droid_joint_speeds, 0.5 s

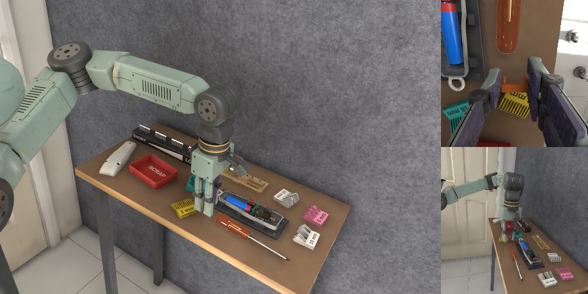R joints -2 109 81 111 70 91 0, 468 -372 858, 1 -1 -100, -93 36 -1, 27. Torso joints 543. Camera -137 -468 1406, 83 12 -55, 20 -98 9

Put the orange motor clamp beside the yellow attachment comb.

[-0.01, -0.06, 0.09, 0.07, 0.08, -0.07, -0.03, 0.84, 0.000]
